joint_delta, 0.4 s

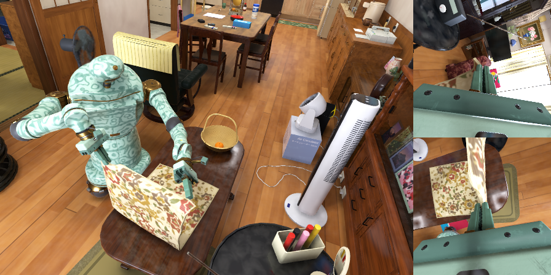R joints 130 26 -70 82 124 -108 48, 713 -82 882, 32 32 -89, 69 -72 -2, 3. L joints 107 9 -39 41 41 -28 -108, 983 162 875, 97 -24 -11, -4 -54 84, 3. Torso joints 13. Camera 1501 -81 1598, -69 38 -62, 42 90 9

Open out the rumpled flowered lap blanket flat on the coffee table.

R461504479521480498477497 L486493477472496507491497
